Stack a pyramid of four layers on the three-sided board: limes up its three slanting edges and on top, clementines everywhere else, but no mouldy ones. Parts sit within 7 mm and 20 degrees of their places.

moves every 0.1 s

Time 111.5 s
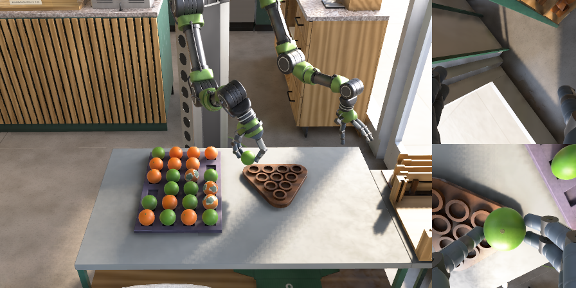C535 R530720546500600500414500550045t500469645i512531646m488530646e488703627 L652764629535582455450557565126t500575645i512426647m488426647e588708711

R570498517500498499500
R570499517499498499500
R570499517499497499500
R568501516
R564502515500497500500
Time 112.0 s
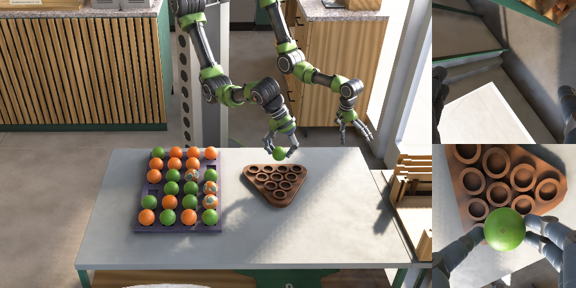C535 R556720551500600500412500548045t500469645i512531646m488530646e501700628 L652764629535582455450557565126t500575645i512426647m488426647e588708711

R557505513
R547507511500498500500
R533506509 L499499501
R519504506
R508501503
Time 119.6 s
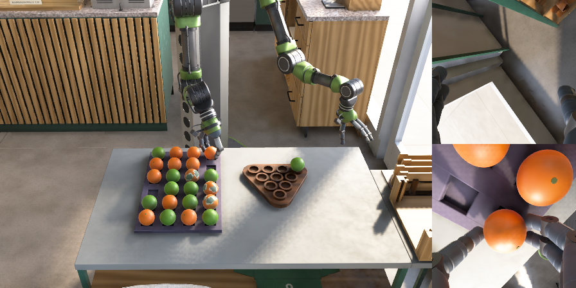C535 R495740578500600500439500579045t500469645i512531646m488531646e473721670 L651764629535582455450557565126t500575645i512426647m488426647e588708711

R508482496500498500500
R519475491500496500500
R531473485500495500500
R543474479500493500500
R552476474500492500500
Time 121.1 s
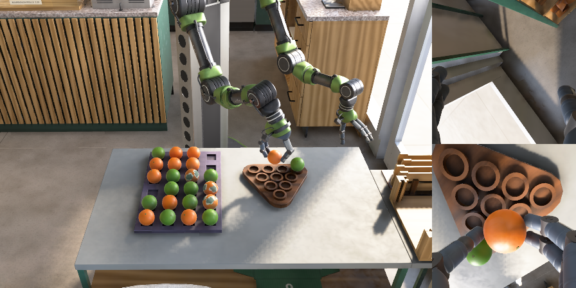C535 R554723547499600501419499558045t500469645i512531646m488531646e499701628 L652764629535582455450557565126t500575645i512426647m488426647e588708711

R547502477499493500500
R537504482499494500500
R523504489
hold
hold
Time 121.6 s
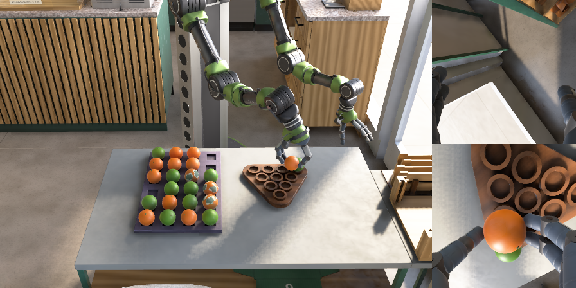C535 R565724541499600500415499553045t500469645i512531646m488531646e507691622 L652765629535582455450557565126t500575645i512426647m488426647e588709711

hold
R500499501
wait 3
R501512503
R503524506500500499500
R503531507
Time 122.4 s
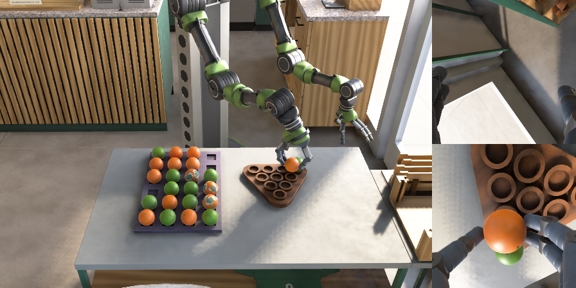C535 R566727542499600500415500553045t500469645i512531646m488531646e507692623 L652764629535582455450557565126t500575645i512426647m488426647e588709711

R503529507
R502522505
R502514504
R501507503
hold
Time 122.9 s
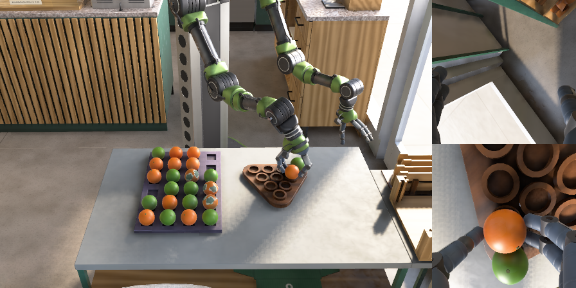C535 R567736543500600500415500553045t500469645i512531646m488531646e506695625 L652764629535582455450557565126t500575645i512426647m488426647e588709711

hold
hold
hold
R499498501t500503500i500497500m500497500
R499496501t500499500i500499500m500499500
R497491501t500499500i500502500m500502500
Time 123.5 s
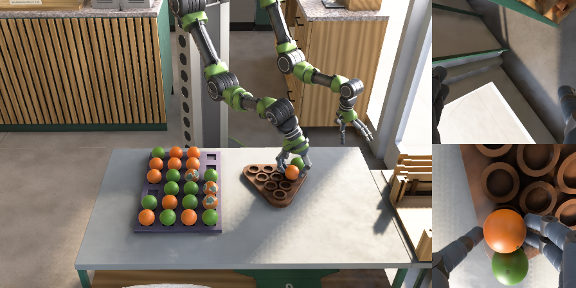C535 R567736544500600500415500553047t500468645i512531647m488531646e506695625 L652764629535582455450557565126t500575645i512426647m488426647e588709711

R495486501t500497500i500503500m500503500
R489476501499500499500t500497500i500504500m500504500
R481469501499500498500t500494500i500506500m500506500
R465466501499500498500
R450467502499500498500t500496500m500504500
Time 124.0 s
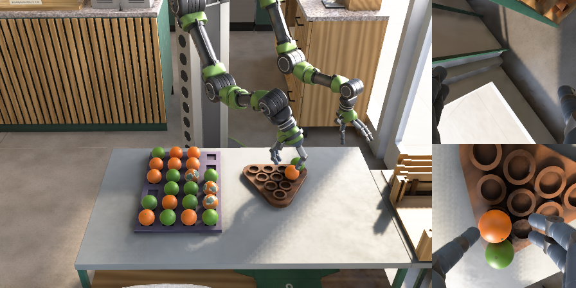C535 R560726544502600499415502553058t500462645i512538647m488537646e504696625 L652764629535582455450557565126t500575645i512426647m488426647e588709711

R437474502499500498500
R430481502499500498500
R426489503499500498500
R425494503499500498500
R424497503499500498500
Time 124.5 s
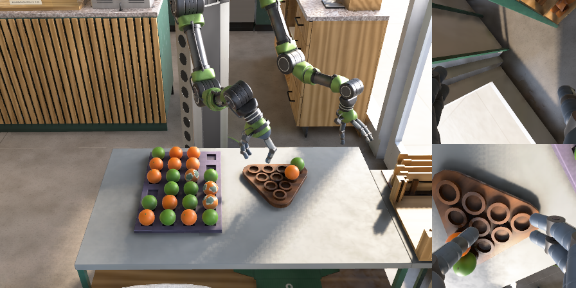C535 R535720544505600497415506553061t500461645i512538646m488538646e490703628 L651764629535582455450557565126t500575645i512426647m488426647e588709711

R424499502499500498500
R424501502499500498500
R424502502499500498500
R424502503499500498500
R425502503499500498500
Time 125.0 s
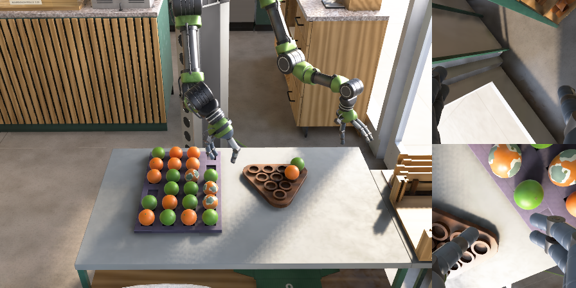C535 R502721545509599495416510553061t500461645i512538646m488538646e477708632 L651764629535582455450557565126t500575645i512426647m488426647e588708711

R425502503498500498500
R425502503
R424502503498500499500
R424502502499500498500
R424503503499500498500
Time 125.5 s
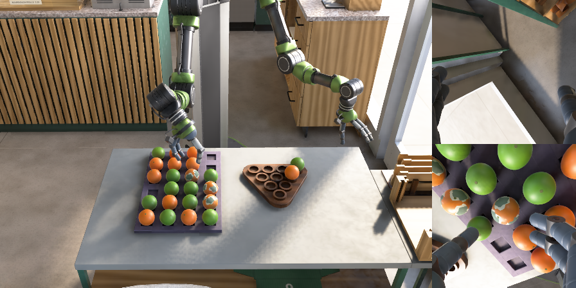C535 R473722546512599493416514553061t500461645i512538646m488538646e465709634 L651764629535582455450557565126t500575645i512426647m488426647e588708711

R425504502499500498500
R429506503499500498500
R434507503498500498500
R444508503
R456508502
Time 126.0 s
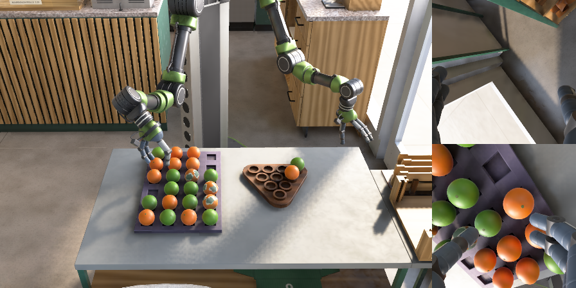C535 R446725546515599491417517552061t500461645i512538646m488538646e453707634 L651764629535582455450557565126t500575645i512426647m488426647e588708711

R472506502
hold
hold
R498499501
hold
hold
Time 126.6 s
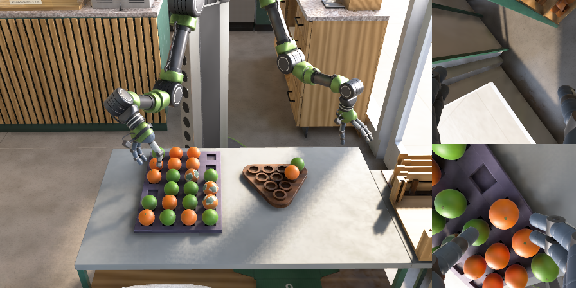C535 R441726546514599491416517552061t500461645i512538646m488538646e450707634 L651764629535582455450557565126t500575645i512426647m488426647e588708711

R502511500
R505524499
R506531498
R506530498499501499500
R504523499
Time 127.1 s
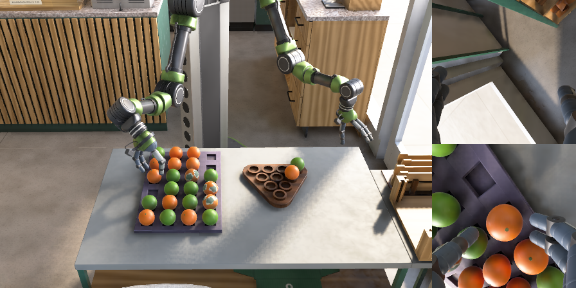C535 R442734545515599491417517552061t500461645i512538646m488538646e452708636 L651764629535582455450557565126t500575645i512426647m488426647e588708711

R503516500
hold
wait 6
R501498501
hold
hold
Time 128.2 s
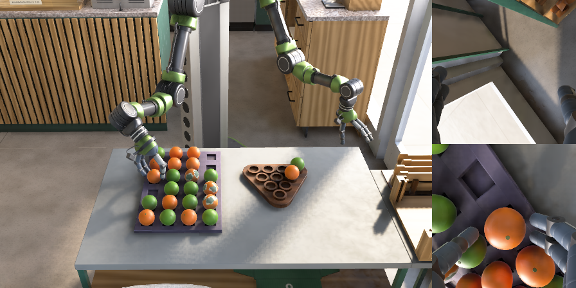C535 R443739545515598490417518553061t500461645i512538646m488538646e452709637 L651764629535582455450557565126t500575645i512426647m488426647e588708711

Rt500505500i500495500m500495500
hold
R500499502i500495500m500495500
Rt500505500i500495500m500495500
Rt500505500i500495500m500495500
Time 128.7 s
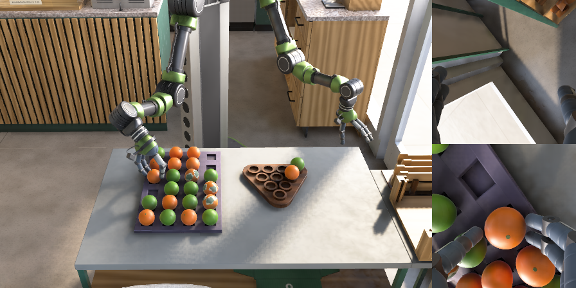C535 R443739545515598490417518553049t500467645i512533647m488532647e452709637 L651764629535582455450557565126t500575645i512426647m488426647e588708711

Ri500495500m500495500
Rt500505500i500501500m500495500
Rt500501500i500499500m500499500
Rt500504499i500496499m500497499
Rt500506499i500493499m500495499
R502493501500498500500i500494499
R504484502499496500500t500506499i500494499m500495499
R511472502498492500500t500506499m500495499
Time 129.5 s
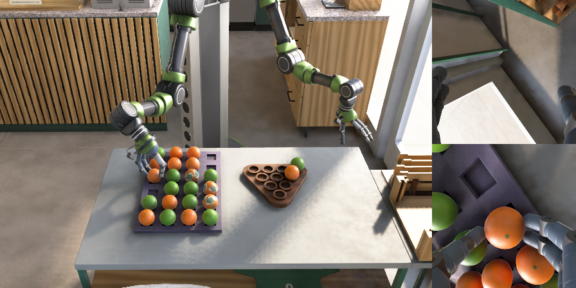C535 R444737545515598491416518551043t500470645i512531647m488530646e452709637 L651764629535582455450557565126t500575645i512426647m488426647e588708711

R518462503496487500500i500494499
R531457505495483500500
R545459507494480500500
R557465509494479499500
R565473509494478499500
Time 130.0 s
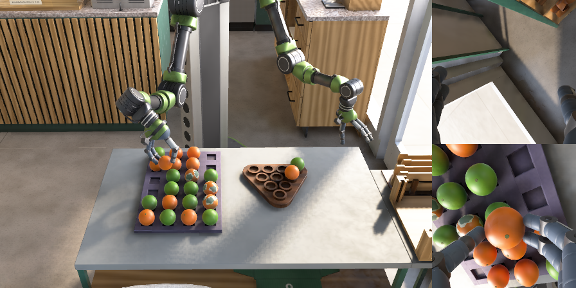C535 R457723547518598487407521531043t500470645i512530647m488530646e455708634 L651764629535582455450557565126t500575645i512426647m488426647e588708711

R570482510494478499500
R572489510494478499500
R573494511494478499500
R574497511494478499500
R574499511494478499500
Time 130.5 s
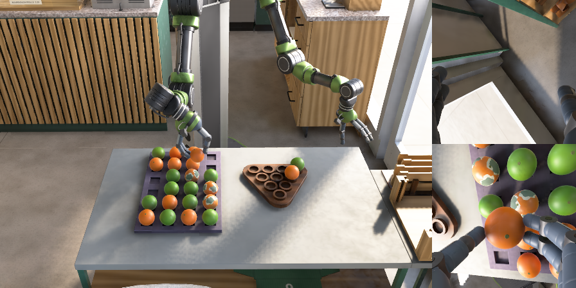C535 R485718550522596485403522500043t500470645i512530647m488530646e465709634 L651764629535582455450557565126t500575645i512426647m488426647e588708711

R574499510494479499500
R574500510494479499500
R573500510494479499500
R573500510494478499500
R573501510494478499500
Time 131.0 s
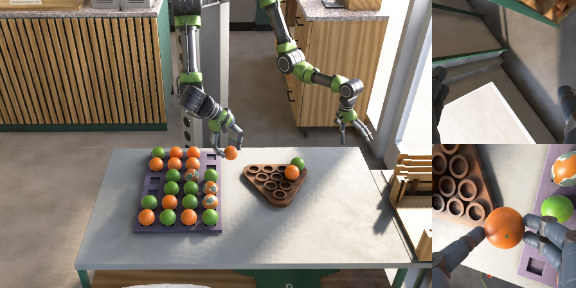C535 R514719553527595485407522470043t500470645i512530647m488529646e476708633 L651764629535582455450557565126t500575645i512426647m488426647e588708711

R574502510494478499500
R574503511494479499500
R571503510494479499500
R567505510494479499500
R559506508494480498500
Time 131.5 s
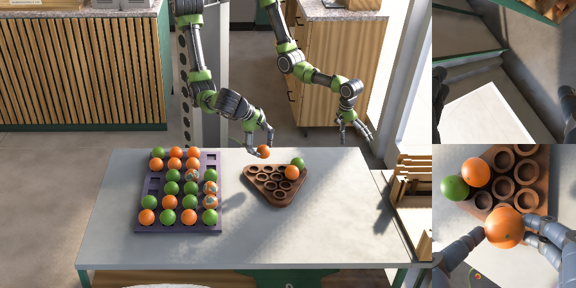C535 R543720556532594486420519442043t500470645i512530647m488529646e487705630 L651764629535582455450557565126t500575645i512426647m488426647e588708711

R549508507494482498500
R535507506496487499500
R520504504
R509501503499496500500
hold
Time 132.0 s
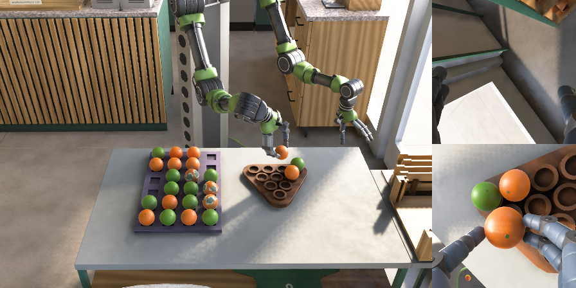C535 R557723558535593487431516429043t500470645i512530647m488529646e493702628 L652764629535582455450557565126t500575645i512426647m488426647e588709711

hold
hold
R499499501496501499500
R499499502492503499500
R499498503487504499500
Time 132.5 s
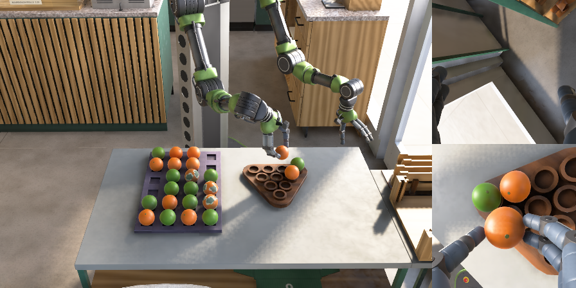C535 R557723558535592484431514429043t500470645i512530647m488529646e493703629 L652764629535582455450557565126t500575645i512426647m488426647e588709711

R498497505484505499500
R498498504484505499500
R498500504486505500500
R501512501
R504524499495502500500
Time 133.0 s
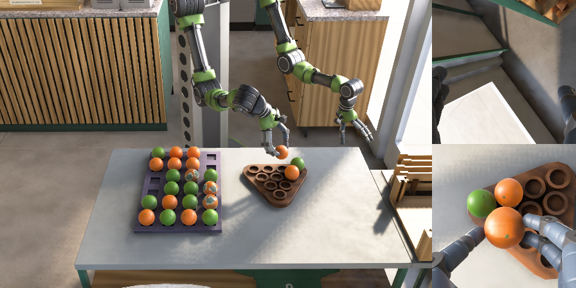C535 R557723558534587465427501432043t500470645i512530647m488529646e491709638 L651764629535582455450557565126t500575645i512426647m488426647e588708711

R506531498
R506531498
R504523499
R502515499
R501507500
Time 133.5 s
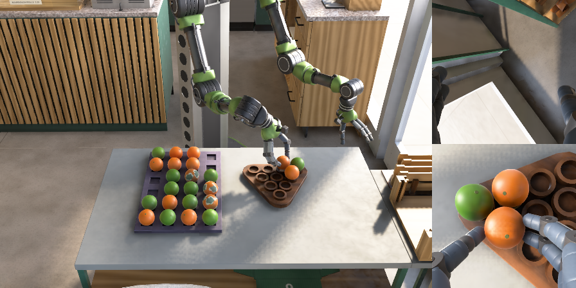C535 R559734557534587463427500432043t500470645i512530647m488529646e491710640 L652764629535582455450557565126t500575645i512426647m488426647e588708711

hold
hold
hold
R499498501t500505499i500496499m500496499
R499496501t500502500i500499500m500499500
R497492502t500499500i500501500m500501500
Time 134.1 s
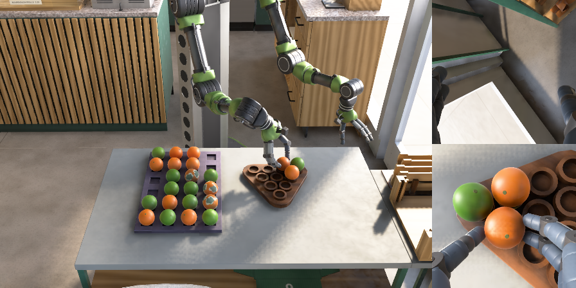C535 R559735557534586463427500432043t500470645i512531647m488530646e491710641 L652764629535582455450557565126t500575645i512426647m488426647e588708711

R493488503500502499500t500498500i500502500m500502500
R483482504502508499500t500496500i500503500m500504500
R471479505504515498500t500495500i500505500m500505500
R456479505506519498500t500495500i500504500
R443482506507521497500
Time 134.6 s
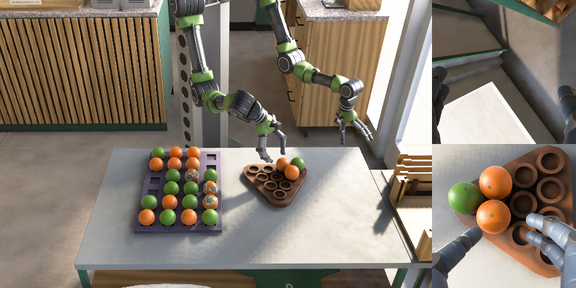C535 R551729558531587462419503442053t500465645i512535647m488534646e487712643 L652764629535582455450557565126t500575645i512426647m488426647e588708711

R434486505507522497500i500501500
R429489505507522497500
R427493505506522498500
R426495505506522498500
R426496504506523498500
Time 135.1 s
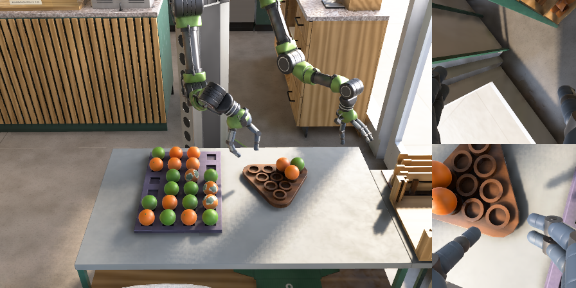C535 R524725560523590462406511469055t500463645i512536647m488535646e478716651 L651764629535582455450557565126t500575645i512426647m488426647e588708711

R425496504507523498500
R425497504507523498500
R425497504507522498500
R426498504507522498500
R426498504506522498500
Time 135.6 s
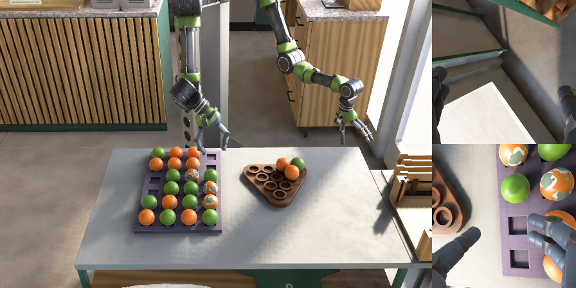C535 R497724561516592464401516497055t500463645i512536647m488535646e470718656 L651764629535582455450557565126t500575645i512426647m488426647e588708711

R426498503506523498500
R425498504506523498500
R425499504507522498500
R426501504507522498500
R429503504507522498500
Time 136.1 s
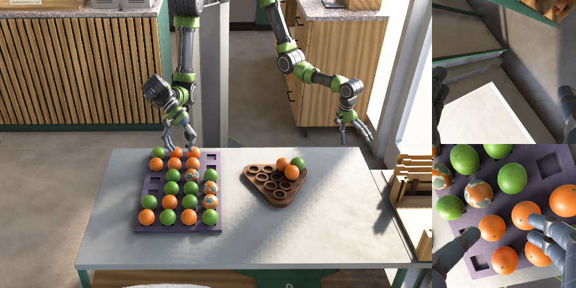C535 R464724563509595470407519532055t500463645i512536647m488535646e464718656 L651764629535582455450557565126t500575645i512426647m488426647e588708711

R435504503506522498500
R445505503505520498500
R456507503505517499500
R471505503
R485503502502506500500
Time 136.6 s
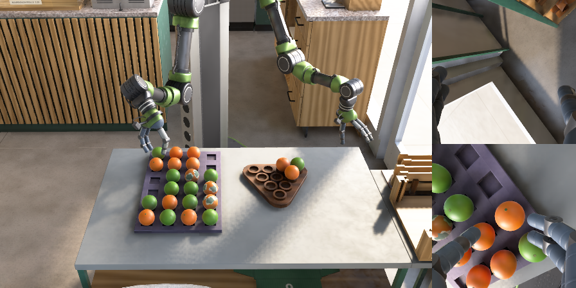C535 R443726564504597475419518555055t500463645i512536647m488535646e459717655 L651764629535582455450557565126t500575645i512426647m488426647e588708711

hold
hold
hold
hold
R502511500t500498500i500502500m500503500
R504523499
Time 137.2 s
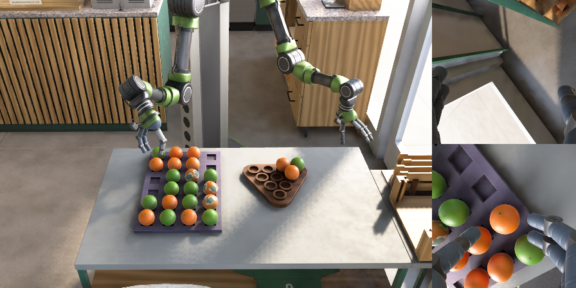C535 R442727564504597476420517557056t500463645i512536647m488535646e459717655 L651764629535582455450557565126t500575645i512426647m488426647e588708710

R505531498t500498500i500502500
R505530498
R504523499
R503516499
hold
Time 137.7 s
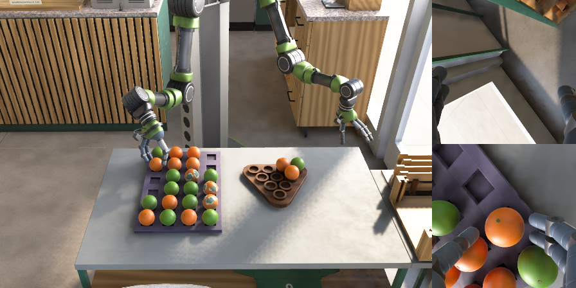C535 R443738563504597476420517557060t500461645i512538647m488538646e461718659 L651764629535582455450557565126t500575645i512426647m488426647e588708710

hold
hold
hold
hold
Rt500505500i500495500m500495500
hold
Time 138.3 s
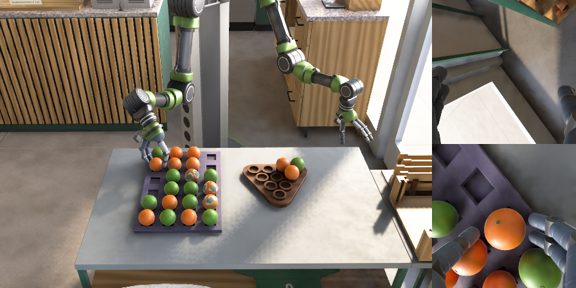C535 R444739562504597476420517557056t500463645i512536647m488536646e461719659 L651764629535582455450557565126t500575645i512426647m488426647e588708711

Rt500505500i500495500m500495500
Rt500505500i500495500m500495500
Rt500505500i500495500m500495500
Rt500505500i500495500m500495500
Rt500501500i500499500m500499500
Rt500504499i500497499m500498499
Rt500507498i500495499m500495499
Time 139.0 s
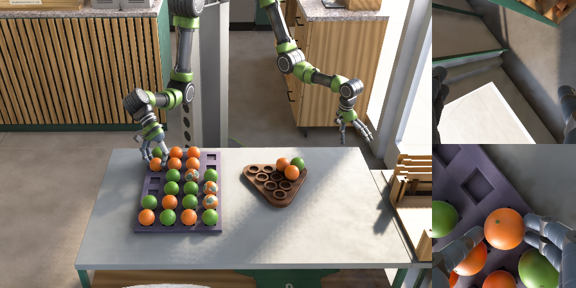C535 R443739562504597476420517557046t500468646i512531647m488531647e461719659 L651764629535582455450557565126t500575645i512426647m488426647e588708710

hold
R501494501i500494499
R504485501m500494499
R510473499502500499500
R517463498504501497500
